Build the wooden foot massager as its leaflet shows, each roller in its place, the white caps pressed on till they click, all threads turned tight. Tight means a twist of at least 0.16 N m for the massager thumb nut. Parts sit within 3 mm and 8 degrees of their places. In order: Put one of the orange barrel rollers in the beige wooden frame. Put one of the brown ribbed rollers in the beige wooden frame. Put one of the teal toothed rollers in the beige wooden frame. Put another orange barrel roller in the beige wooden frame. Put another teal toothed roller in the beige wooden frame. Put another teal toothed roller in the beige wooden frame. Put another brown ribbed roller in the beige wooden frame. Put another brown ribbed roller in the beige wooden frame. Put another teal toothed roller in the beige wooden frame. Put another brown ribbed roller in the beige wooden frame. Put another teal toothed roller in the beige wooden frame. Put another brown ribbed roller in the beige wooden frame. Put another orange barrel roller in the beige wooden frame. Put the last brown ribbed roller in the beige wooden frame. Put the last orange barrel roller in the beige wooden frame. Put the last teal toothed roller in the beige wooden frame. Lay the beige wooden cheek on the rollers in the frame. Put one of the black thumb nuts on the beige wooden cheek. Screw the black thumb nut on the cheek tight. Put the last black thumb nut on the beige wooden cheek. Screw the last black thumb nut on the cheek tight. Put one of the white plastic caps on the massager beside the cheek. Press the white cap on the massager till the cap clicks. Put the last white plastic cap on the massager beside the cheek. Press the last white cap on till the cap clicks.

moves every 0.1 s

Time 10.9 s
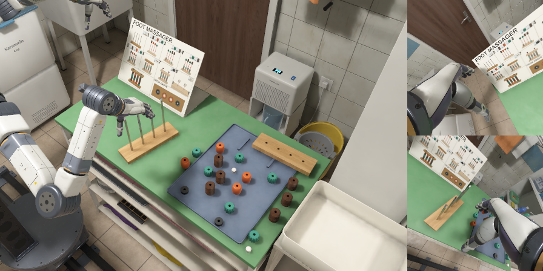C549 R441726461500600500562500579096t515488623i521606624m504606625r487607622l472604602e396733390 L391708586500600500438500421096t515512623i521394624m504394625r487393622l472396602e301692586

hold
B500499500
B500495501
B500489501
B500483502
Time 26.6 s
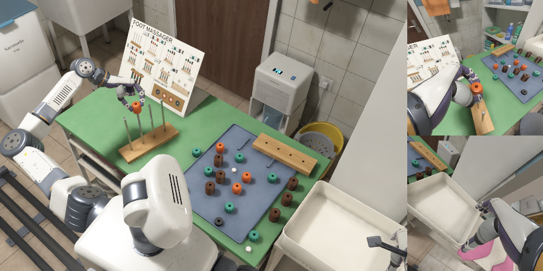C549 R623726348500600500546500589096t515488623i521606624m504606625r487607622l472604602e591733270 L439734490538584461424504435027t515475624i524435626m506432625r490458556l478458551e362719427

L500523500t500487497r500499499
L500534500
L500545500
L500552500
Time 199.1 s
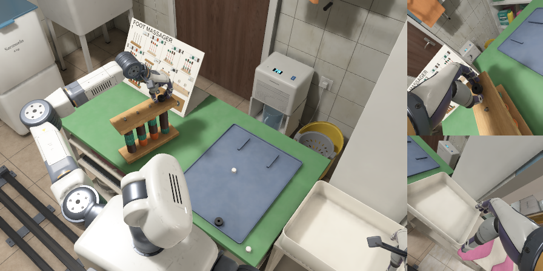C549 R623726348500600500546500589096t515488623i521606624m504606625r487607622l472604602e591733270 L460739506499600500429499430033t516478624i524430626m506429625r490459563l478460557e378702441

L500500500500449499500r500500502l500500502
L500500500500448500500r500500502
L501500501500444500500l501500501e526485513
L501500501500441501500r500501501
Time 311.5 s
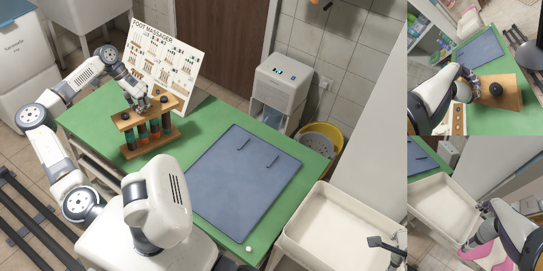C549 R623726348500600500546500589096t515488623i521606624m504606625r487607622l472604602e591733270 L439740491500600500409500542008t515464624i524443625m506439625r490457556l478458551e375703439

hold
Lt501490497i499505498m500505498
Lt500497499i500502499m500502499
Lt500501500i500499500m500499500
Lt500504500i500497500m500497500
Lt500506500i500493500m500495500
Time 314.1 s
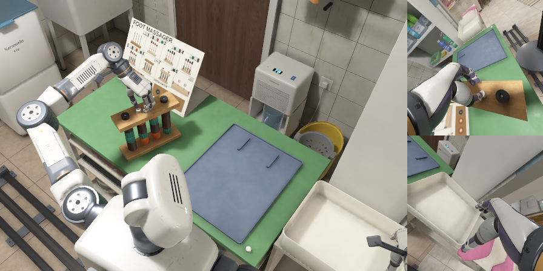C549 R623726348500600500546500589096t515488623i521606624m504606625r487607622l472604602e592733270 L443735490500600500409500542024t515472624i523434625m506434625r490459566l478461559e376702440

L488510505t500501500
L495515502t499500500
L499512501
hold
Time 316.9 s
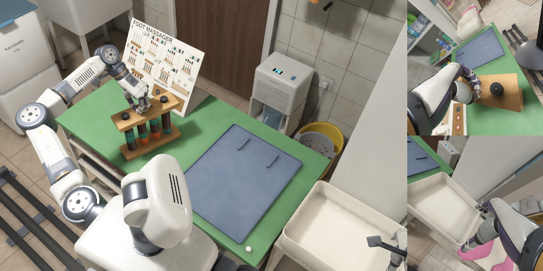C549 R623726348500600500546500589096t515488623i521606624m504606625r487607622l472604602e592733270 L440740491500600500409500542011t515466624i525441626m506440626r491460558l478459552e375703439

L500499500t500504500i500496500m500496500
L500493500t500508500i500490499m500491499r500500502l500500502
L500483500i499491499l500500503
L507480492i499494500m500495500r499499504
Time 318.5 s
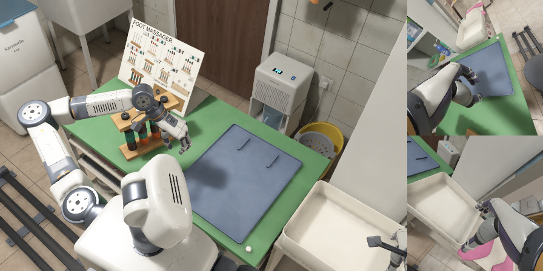C549 R623726348500600500546500589096t515488623i521606624m504606625r487607622l472604602e591733270 L479745447499600500405499530028t515474624i524432625m506431625r490460566l479460559e378701441

L538516457500496499500e527493515
L537517458500496499500e532491516
L536518458500496499500e537490516
L536519458500496500500e545492517
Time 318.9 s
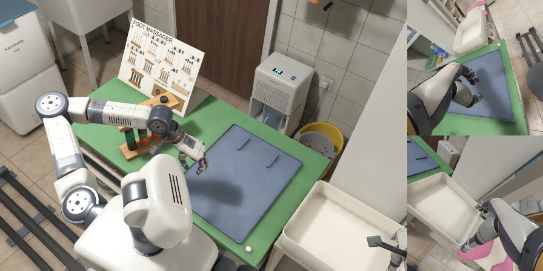C549 R623726348500600500546500589096t515488623i521606624m504606625r487607622l472604602e592733270 L494752431500600500403500525028t515474624i524432625m506431625r490460566l478461560e390698448

L536521458500496500500
L537520459500496499500
L536521459499497499500
L536520459500497499500
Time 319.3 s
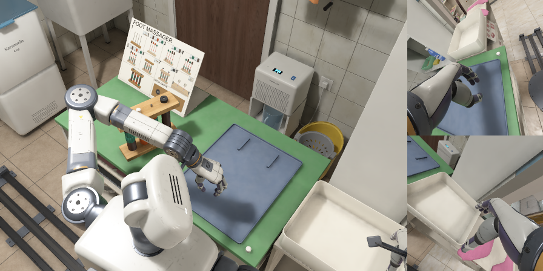C549 R623726348500600500546500589096t515488623i521606624m504606625r487607622l472604602e592733270 L509760415500600500402500520028t515474624i524432625m506431625r490460566l478461560e411697454

L536521458500496500500
L537521459500496500500
L536521459500496499500e565518496
L536521459500496499500
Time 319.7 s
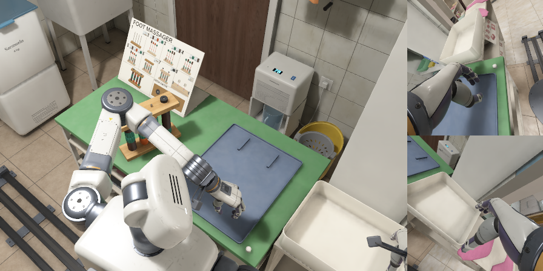C549 R623726348500600500546500589096t515488623i521606624m504606625r487607622l472604602e592733270 L523768399499600500401499516028t515474624i524432625m506431625r490460566l478461560e437703455

L536521458500496499500
L534523461500496500500
L529525466500497500500
L519526477500498500500e531523486
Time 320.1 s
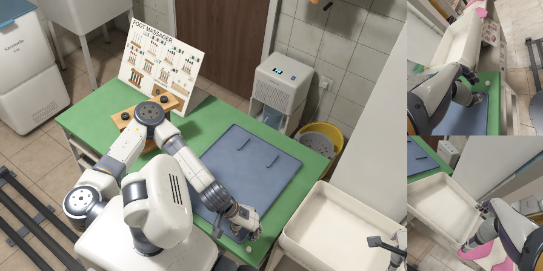C549 R623726348500600500546500589096t515488623i521606624m504606625r487607622l472604602e591733270 L536777384499600500401499511028t515474624i524432625m506431625r490460566l478461560e459713449

L510526488500499499500e516521491
L503520497e505515496
L500511500e500509499
Le500501500
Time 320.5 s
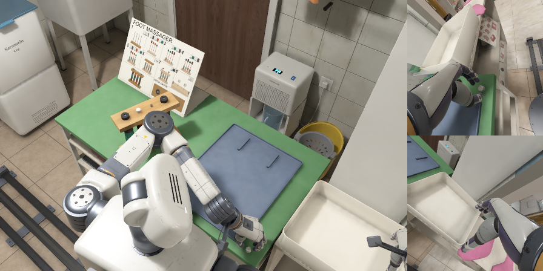C549 R623726348500600500546500589096t515488623i521606624m504606625r487607622l472604602e591733270 L539785380500600500400500510028t515474624i524432625m506431625r490460566l478461560e464719447

hold
hold
L501505499t500496500i500504500m500505500
L501510498
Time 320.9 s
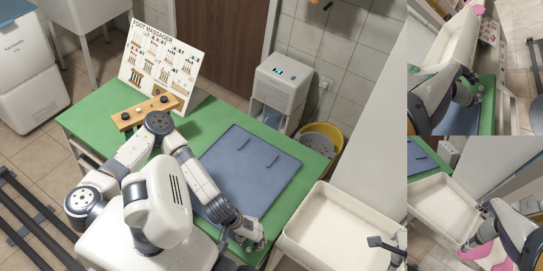C549 R623726348500600500546500589096t515488623i521606624m504606625r487607622l472604602e592733270 L539786380500600500400500510027t515474624i524432625m506432625r490460566l478461560e464719447

L500513498i500504500
L500511499t500497500i500504500m500505500
Lt500497500i500504500m500505500
Lt500497500i500504500m500505500
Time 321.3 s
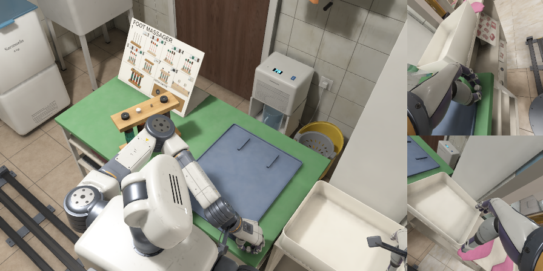C549 R623726348500600500546500589096t515488623i521606624m504606625r487607622l472604602e592733270 L539790380500600500400500510016t515469624i524438625m506439625r490460566l478461560e464722446

L500500500t500497500i500504500m500505500
Lt500501500i500504500m500501500
Li500505500
L500499500t500499500i500501500m500501500
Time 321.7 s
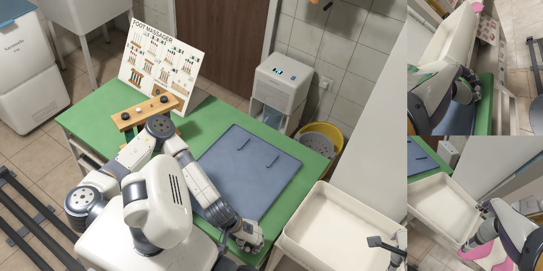C549 R623726348500600500546500589096t515488623i521606624m504606625r487607622l472604602e592733270 L539790380500600500400500510013t515470624i524442626m506441626r490460566l478461560e464722446

L500490500t500492498i500501499m500504498l501500499
L498478502t501487497i499502499m500506498r500500497l501500497
L491469512t500492498i499502499m500504498
L482467525t500493498i499503499r500500497e470469516
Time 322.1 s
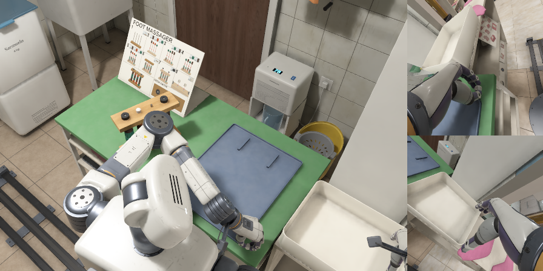C549 R623726348500600500546500589096t515488623i521606624m504606625r487607622l472604602e592733270 L538783381500600500401500510011t516467624i524441625m506441625r490460564l479461557e462717448

Re500500501 L474470538t500492498i499505499m500505498r500500497l501499497e454468519
L468476544500501500500t500490497i499505498m500506497e445471518
L465480547t501489497r500500497e438475515
L465481547500502501500t501487496i499505498m499507497r500499497l500500498
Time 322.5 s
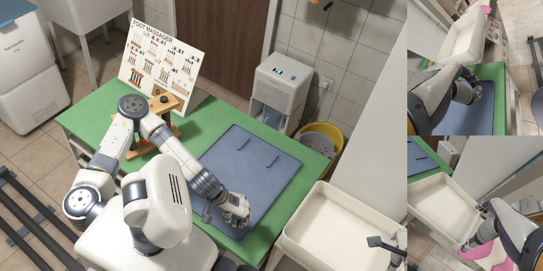C549 R623726348500600500546500589096t515488623i521606624m504606625r487607622l472604602e592733271 L526773397500600500401500511011t516468624i523442625m507442625r490460561l479460555e442706455

L466480548t501486496i499505498l500500498
L466480548r500499497l500500498
L466480548500501500500i499506498l500499498
L466481547e440486491
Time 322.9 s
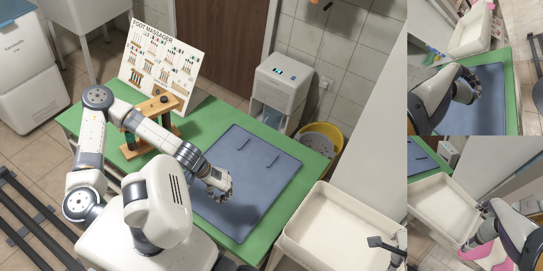C549 R623726348500600500546500589096t515488623i521606624m504606625r487607622l472604602e592733271 L513765416500600500401500512010t516467624i523442625m506442625r490459558l479460552e416699455

L466481547r500499499
L466480548500501501500
L466480548r500499499l500499499
L466480549
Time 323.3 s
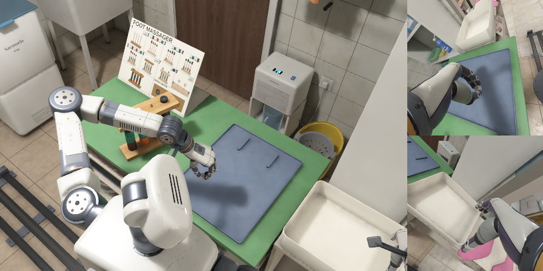C549 R623726348500600500546500589096t515488623i521606624m504606625r487607622l472604602e592733270 L499757434500600500401500513010t516467624i523442625m506442625r490458557l478459551e395697449

L466481548500501500500
L466481547500502500500e469504485
L465481547
L466480547
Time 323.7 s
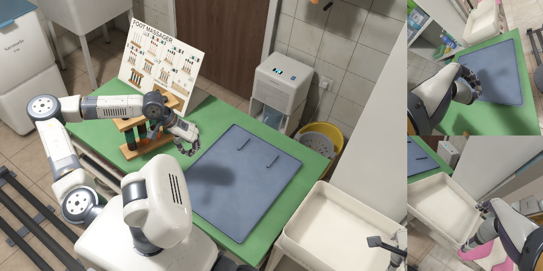C549 R623726348500600500546500589096t515488623i521606624m504606625r487607622l472604602e592733270 L485749453501600500401501515010t516467624i523442625m506442625r490458556l478458551e381699443

L466481548500501501500
L466481548
L466481548500501501500e493498495
L466480548e498496498
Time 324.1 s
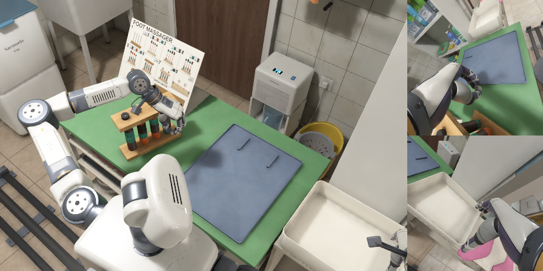C549 R623726348500600500546500589096t515488623i521606624m504606625r487607622l472604602e592733270 L472742471500600499401500516010t516467624i523442625m506442625r490458556l478458551e377700440

L466480548501501500500e501496500
L466481547500502500500e505497503
L467482546e509495505
L470484543500501501500
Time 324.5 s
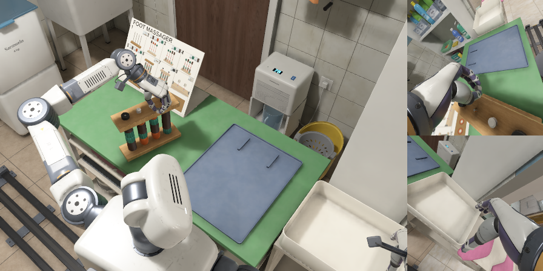C549 R623726348500600500546500589096t515488623i521606624m504606625r487607622l472604602e592733270 L458734489501600499402501518010t516467624i523442625m506442625r490458556l478458551e378699441

L477493532t500487496r499499500
L485503520
L493507509
hold
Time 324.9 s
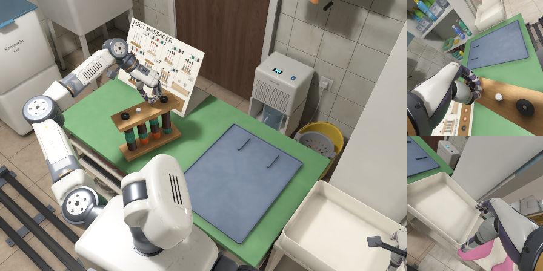C549 R623726348500600500546500589096t515488623i521606624m504606625r487607622l472604602e592733271 L451733499500600499402500518010t515467624i523442625m506442625r490457556l478458551e381699443

hold
hold
L501503500502500500500
L501506500503500500500
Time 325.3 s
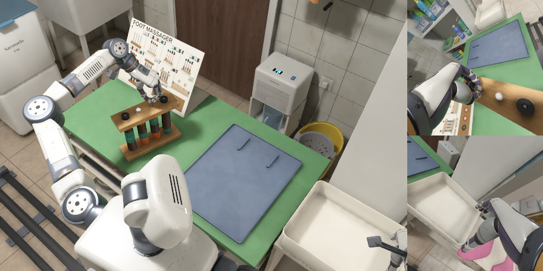C549 R623726348500600500546500589096t515488623i521606624m504606625r487607622l472604602e592733271 L451734499500600500402500518010t515467624i523442625m506442625r490457556l478458551e381699442

L500508499503500499500
L500508499503500499500
L500508499
L500507500
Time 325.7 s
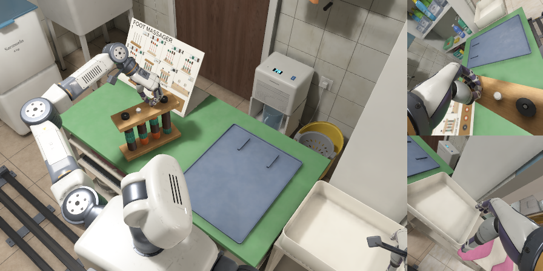C549 R623726348500600500546500589096t515488623i521606624m504606625r487607622l472604602e592733271 L451737499501600504402500518010t515467624i523442625m506442625r490457556l478458551e379700441

L500507500
L500507500
L500505500
hold
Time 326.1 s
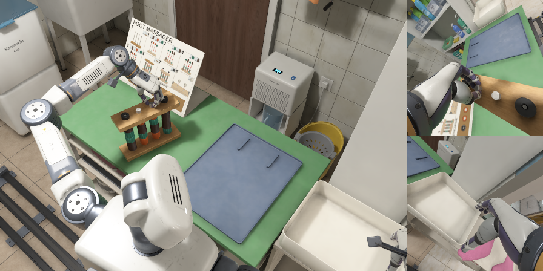C549 R623726348500600500546500589096t515488623i521606624m504606625r487607622l472604602e592733271 L451739499501600504402500518010t515467624i523442625m506442625r490457556l478458551e378701441

hold
Lt500491497i499505499m500505498
Lt500497499i500502499m500502499
Lt500501500i500499500m500499500
Lt500503500i500496500m500497500
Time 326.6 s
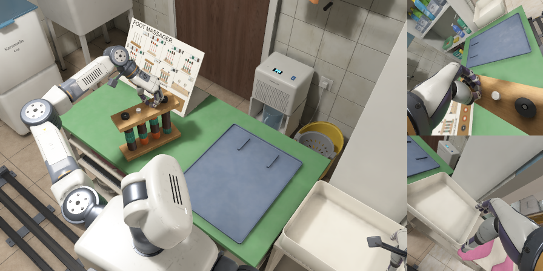C549 R623726348500600500546500589096t515488623i521606624m504606625r487607622l472604602e592733271 L451739499501600504402500518012t515468624i524442625m506441625r490457556l478458551e378701441

Lt500505500i500494500m500495500
Lt500506500i500493500m500492500r500501502l500501504
Lt500503500m500494500r500502506l500501503
Li500498500m500497500r500501504l501502506
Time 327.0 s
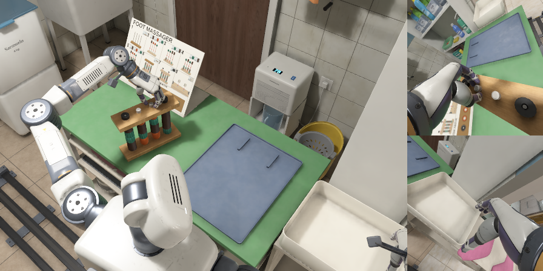C549 R623726348500600500546500589096t515488623i521606624m504606625r487607622l472604602e592733271 L451740499501600504402500518024t515473624i524434625m506434625r490458558l478459553e378701441

L500498500l501501502
L500490500498500500500r501502504l500500502
L502483501496500501500l500500502
L510486499496500501500
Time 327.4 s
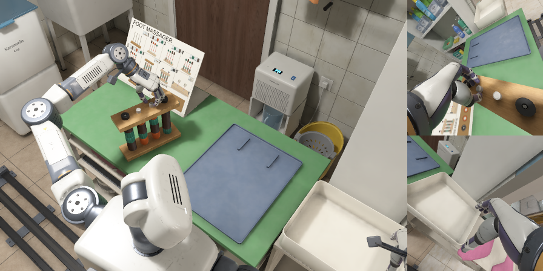C549 R623726348500600500546500589096t515488623i521606624m504606625r487607622l472604602e592733271 L451736499501600502402500518024t515473624i524434625m506433625r490461564l478460556e380700442

L517495497r500500502
L514504497r499499502l501501502e506496503
L507508499
L501510500r500499501
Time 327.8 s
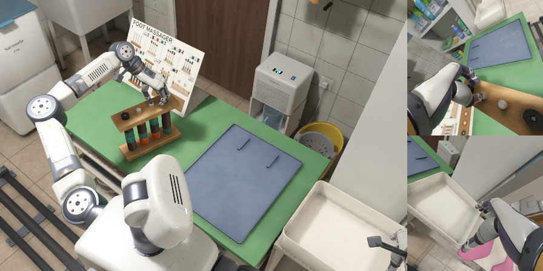C549 R623726348500600500546500589096t515488623i521606624m504606625r487607622l472604602e592733271 L456736498500600500402500518025t515473624i524434625m506433625r490460566l479461559e383699444

L500510500
L499510500
L500508501
L499501502t500498500
